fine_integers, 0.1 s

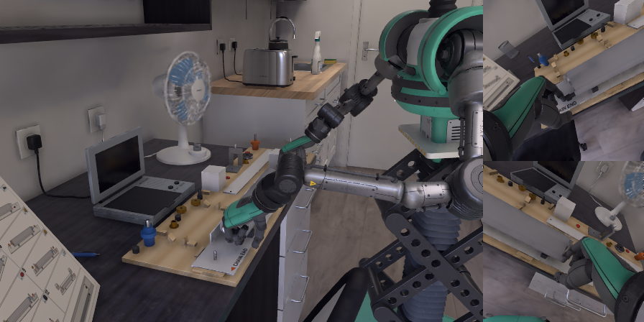R 393 -54 50, 4 21 -98, 97 -24 -1, 13, tips 15 27 124, 15 67 125, 7 44 75, -10 40 66, -22 38 59. L 493 344 52, -6 -19 -98, -97 25 1, 13, tips 15 -27 124, 15 -67 126, 6 -43 74, -10 -40 66, -21 -39 60. Base. Camera 423 1130 511, 10 -94 -33, -99 -10 0
39350,-5386,5000,-23544,-18478,-2395,1316,1521,2700,12434,1510,6658,12516,654,4372,7452,-1015,4038,6574,-2151,3843,5909,49251,34367,5212,18230,-23483,1681,1321,1489,-2680,12416,1491,-6662,12550,644,-4340,7422,-964,-4044,6583,-2098,-3855,5965,0,0,0

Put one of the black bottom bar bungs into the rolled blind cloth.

39482,-4895,4968,-23540,-18488,-2397,1265,1493,2672,12401,1511,6660,12514,567,4375,7464,-1021,4027,6575,-2070,3860,5874,49111,33886,5250,18224,-23479,1688,1326,1495,-2692,12417,1466,-6700,12538,636,-4358,7418,-968,-4049,6575,-2070,-3857,5965,-5,2,1
